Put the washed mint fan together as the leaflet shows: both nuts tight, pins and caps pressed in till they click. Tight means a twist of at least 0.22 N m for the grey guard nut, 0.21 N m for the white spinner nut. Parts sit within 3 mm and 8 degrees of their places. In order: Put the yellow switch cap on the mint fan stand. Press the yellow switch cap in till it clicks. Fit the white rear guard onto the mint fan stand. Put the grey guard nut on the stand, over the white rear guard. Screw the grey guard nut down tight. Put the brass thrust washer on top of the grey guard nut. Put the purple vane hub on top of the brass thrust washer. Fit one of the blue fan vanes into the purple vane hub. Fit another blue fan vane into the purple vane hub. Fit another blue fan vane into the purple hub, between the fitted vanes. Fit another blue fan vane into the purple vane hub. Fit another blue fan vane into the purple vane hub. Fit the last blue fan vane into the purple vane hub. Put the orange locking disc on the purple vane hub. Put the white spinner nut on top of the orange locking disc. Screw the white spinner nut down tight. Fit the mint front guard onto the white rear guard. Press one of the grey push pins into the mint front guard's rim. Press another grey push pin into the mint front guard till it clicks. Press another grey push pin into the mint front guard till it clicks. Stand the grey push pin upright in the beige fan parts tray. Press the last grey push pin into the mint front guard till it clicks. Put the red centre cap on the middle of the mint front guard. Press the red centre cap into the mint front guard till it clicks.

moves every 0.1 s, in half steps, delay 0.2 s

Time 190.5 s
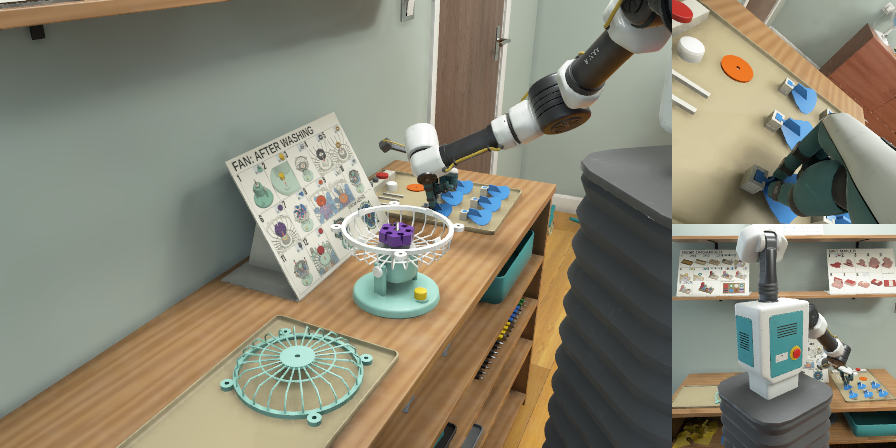C524 R561646610504600507553492585000t515540625i516555625m506543574r490540566l479539559e607568540

Rm500500497r500500497l501500497
R500490498m500500497r500500497
R500484498m500500497r500500497l500500498
R500480498m500500497r500500497l500500498
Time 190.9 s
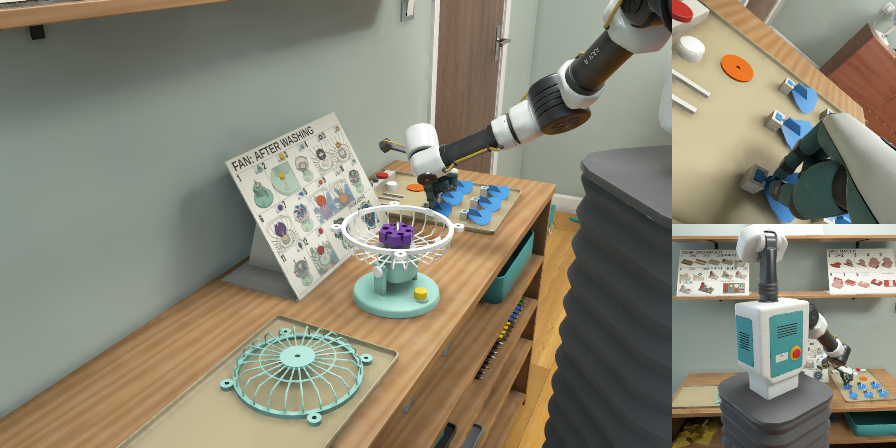C524 R561646610504600507553492585000t515541624i516554625m506544570r490540562l479539555e607568540

R501480496
Rm500500497r500501497l500501498
hold
Rm500500497
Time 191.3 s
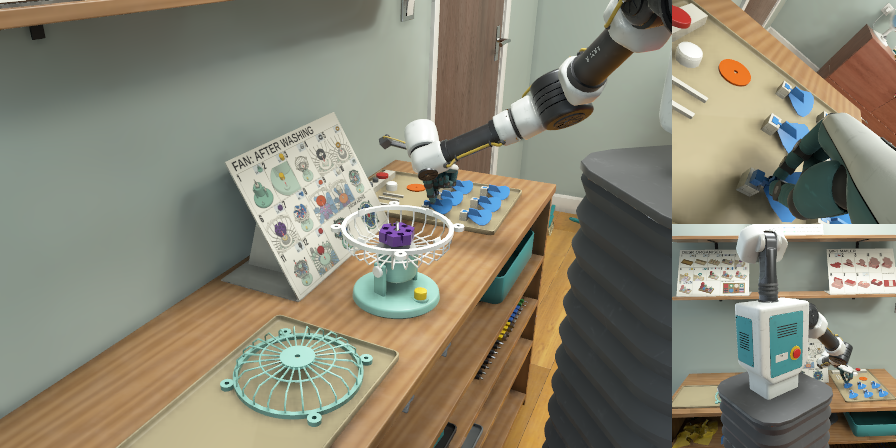C524 R561643610504600507553492585000t515541624i516554625m506544567r490540559l479539553e609566542

Rr500501499l500501499
hold
Rm500501498r499501499l500501499
R498494498
hold
Rr500502499
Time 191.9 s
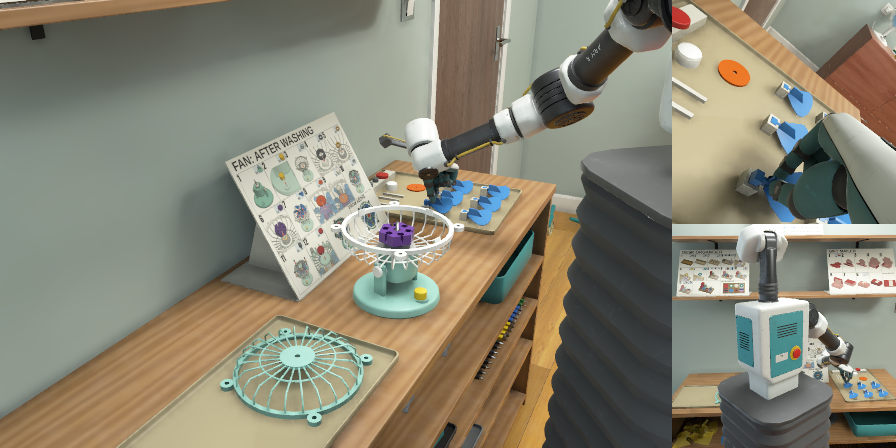C524 R561643610504600507553492585000t515541624i516554625m506545563r490541556l478541551e608566542

hold
hold
R500484498
R501472496
R497468493
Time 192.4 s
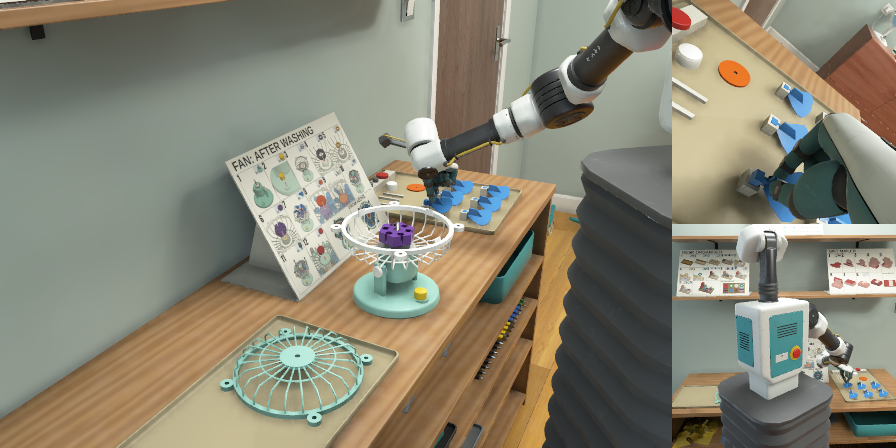C524 R560643610504600507553492585000t515541624i516554625m506545562r490543556l478542551e609565542

R494470487500498500500
R483468470500492500500
R472462454500486498500
R457456437500482500500
